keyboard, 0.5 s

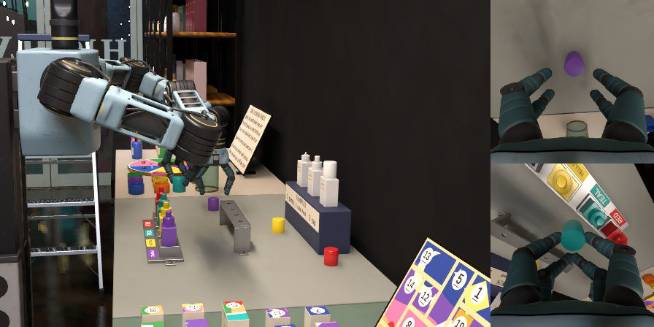R -150 365 1677, 4 100 7, -79 -2 61, 27, tips 19 -20 130, 19 23 130, -19 5 130, -19 -5 131. L -85 461 1974, -1 100 9, -100 0 -7, 58, tips 19 37 131, 19 -37 131, -19 -37 131, -19 37 131. Base. Camera 523, 0 19 98, 100 -2 0

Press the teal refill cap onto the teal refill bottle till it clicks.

R> a25 r6 w23 x15
